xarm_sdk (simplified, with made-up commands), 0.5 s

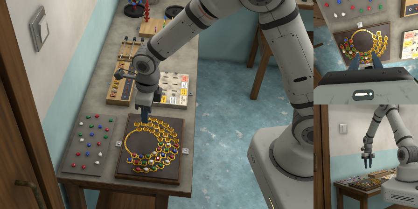R 475 -224 154, 0 0 -100, -36 -93 0, 36. Base. Camera 597 565 995, -14 -70 -70, -99 16 3
arm.set_servo_cartesian([474.6, -224.3, 154.4, -180.0, 0.3, -20.9])
arm.set_gripper_position(277)
base.move(0.0, 0.0, 0.0)

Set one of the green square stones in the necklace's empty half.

arm.set_servo_cartesian([569.2, -253.9, 87.1, -179.9, 0.2, -36.7])
arm.set_gripper_position(138)
base.move(0.2, 0.0, 0.0)
